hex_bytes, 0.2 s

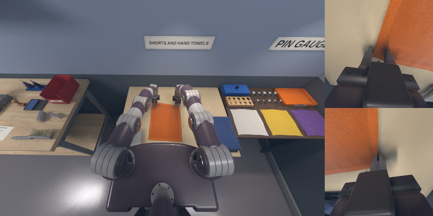R 137 871 584, 0 100 1, 0 -1 100, 4. L -70 872 599, 0 100 5, 0 5 -100, 36. Base. Head 0 58. Camera 1688, 0 85 53, 100 0 0

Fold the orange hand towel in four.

7FE8017F4800800800EFE7FE7FE7CF8008008009D4800800800800800
